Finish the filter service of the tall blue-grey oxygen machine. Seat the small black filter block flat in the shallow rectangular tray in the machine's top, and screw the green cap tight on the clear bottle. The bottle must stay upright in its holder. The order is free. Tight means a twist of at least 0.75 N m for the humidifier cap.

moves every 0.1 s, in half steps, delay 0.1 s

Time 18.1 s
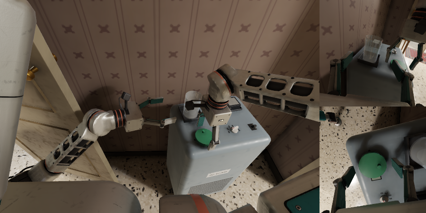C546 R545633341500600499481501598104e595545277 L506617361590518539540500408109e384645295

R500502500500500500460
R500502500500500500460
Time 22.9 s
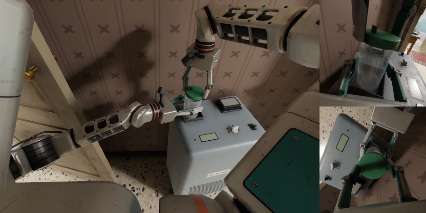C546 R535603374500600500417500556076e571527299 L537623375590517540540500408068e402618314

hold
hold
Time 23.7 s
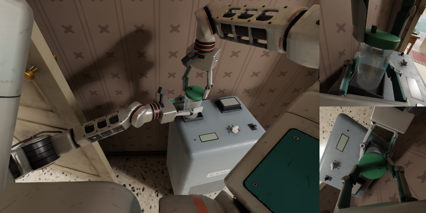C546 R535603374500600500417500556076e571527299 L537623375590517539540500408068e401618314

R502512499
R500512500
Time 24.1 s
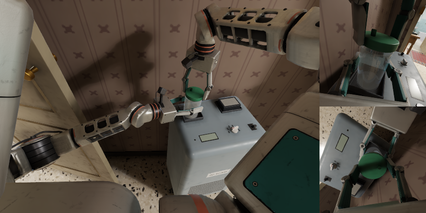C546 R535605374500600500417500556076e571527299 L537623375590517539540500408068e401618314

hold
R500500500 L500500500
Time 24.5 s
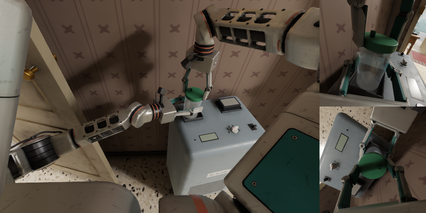C546 R535605374501600500417501556076e571527299 L537623375590517539540500408068e401618314

hold
hold
hold
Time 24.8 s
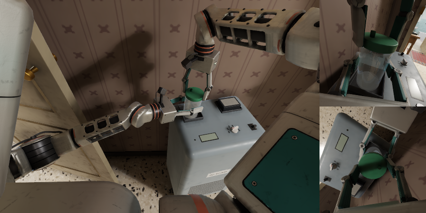C546 R536605374500600500417501556076e571527299 L537622375590517539540500408068e402618314

R500500500500504500500
R500504500500524500500
R500510500500548500500
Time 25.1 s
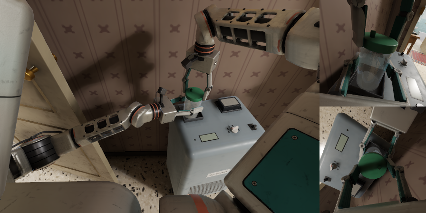C546 R536605374500600500418501557076e571527299 L537622375590517539540500408068e401618314

R500514500500576500500
R500518500500596500500
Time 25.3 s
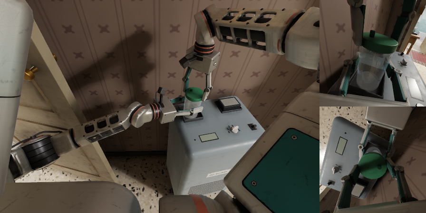C546 R535605374501600499426501568076e571527299 L537623375590517539540500408068e401618314

R502518499501608502500
R502516499501612502500
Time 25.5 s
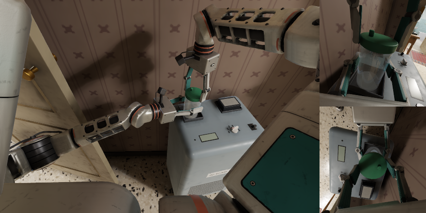C546 R535605374501600499447501585076e570527300 L537623375590517539540500408068e401618314

R502512499501614502500
R503512501503614501500
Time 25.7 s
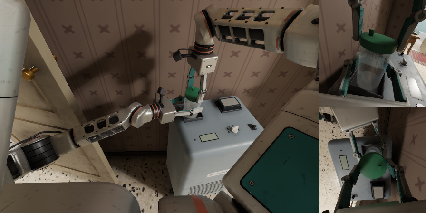C546 R535606374500600499475501597076e570526300 L537623375590517539540500408068e401618314

R503510501503616501500
R503508501502616499500
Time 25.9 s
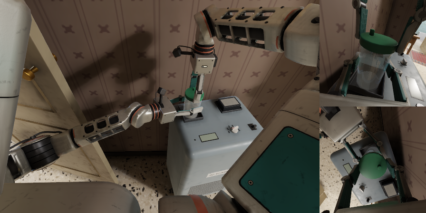C546 R535606374500600499507501600076e569526300 L537623375590516539540500408068e401618314

R503506501502616499500
R503506501502614499500
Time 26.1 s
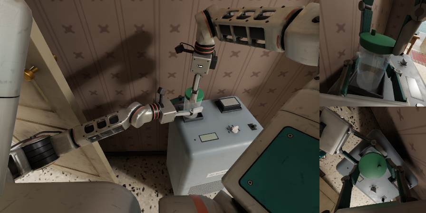C546 R535606374499600499538501593076e569525299 L537623375591517539540500408068e401618314

R502504499502614499500
R502504499501614497500
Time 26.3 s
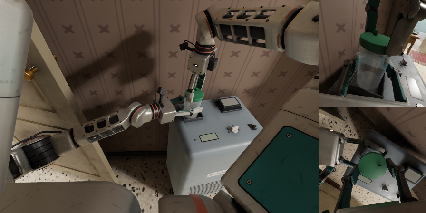C546 R535606374499600499564502577076e569525299 L537623375591517539540500408068e401618314

R502504499501614497500
R503504501501614497500 L501500502
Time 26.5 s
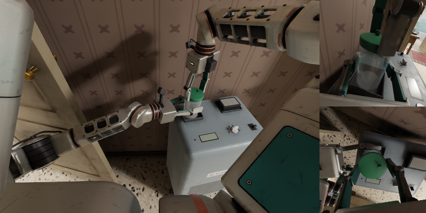C546 R535606374499600499580502559076e569524299 L537623375591517539540500408068e401618314

R503504501501616497500
R500504500501616497500
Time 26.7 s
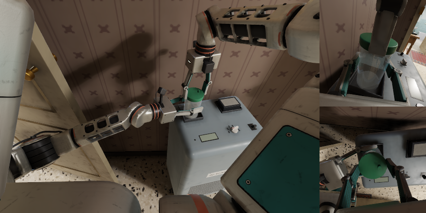C546 R535606374499600500597501524076e568523298 L537623375591517539540500408068e401618314

R500504500499614498500
R500504500499614498500
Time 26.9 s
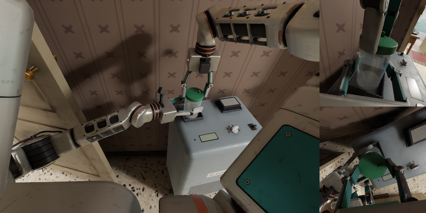C546 R535606374499600500600501492076e568522298 L537623375591517539540500408068e401617314

R502504499499614498500
R502506499499614498500
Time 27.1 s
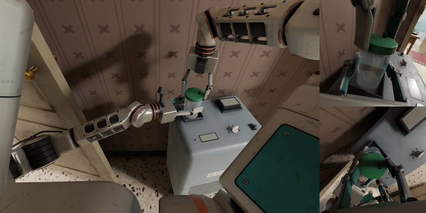C546 R535606374499600501595501469076e567521298 L537623375591517539540500408068e401617314

R502506499499614498500
R502504499497614499500
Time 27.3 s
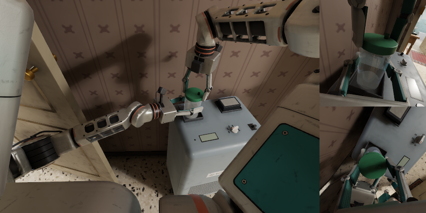C546 R535606374499600501576501435076e566520297 L537623375591517539540499408068e401617314

R502504499497614499500
R500506500497614499500
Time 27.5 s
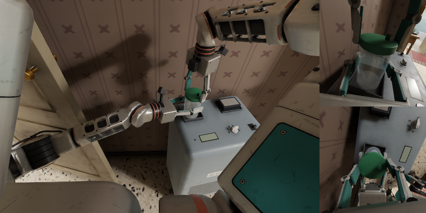C546 R535606374499600502552502415076e565519297 L537623375590517539540499408068e401617314

R500506500497614499500
R500506500497610499500
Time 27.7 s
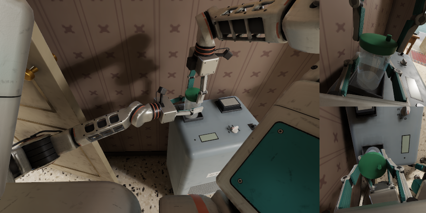C546 R535606374500600502523502403076e564517297 L537623375590517539540499408068e401617314

R502506499497602499500
R502508499497588499500
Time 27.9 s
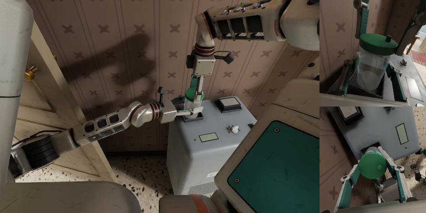C546 R535606374500600502500502400076e562516297 L537623375590517539540499408068e401617314

R502508499497572499500
R500508500498558501500
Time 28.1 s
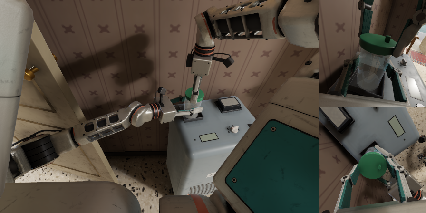C546 R535606374500600502470502405076e561515297 L537623375591517538539499408068e401617315

R502510499498548501500
R500510500498536501500
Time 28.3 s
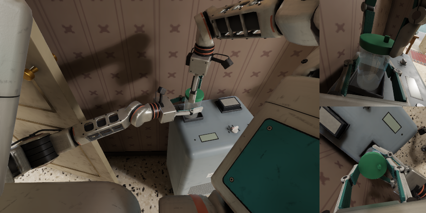C546 R535606374501600501457502410076e560514297 L537623375591517538539500408067e401616315

R502510499498528501500
R503510501497522502500
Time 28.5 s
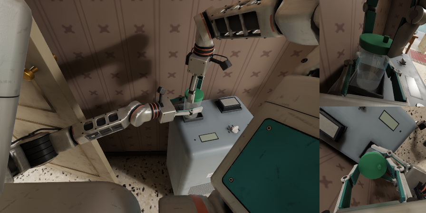C546 R535606374501600502450502414076e559514297 L537623375591517537538500407067e400616316

R502512499498518501500
R503510501497516502500
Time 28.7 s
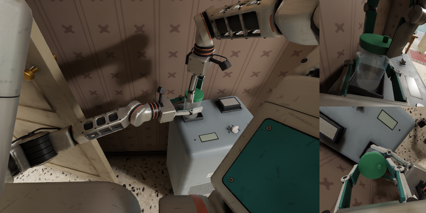C546 R535606374501600502446502416076e559514297 L537623375591517537538500407067e400615316

R502510499498516501500
R504510500497516502500
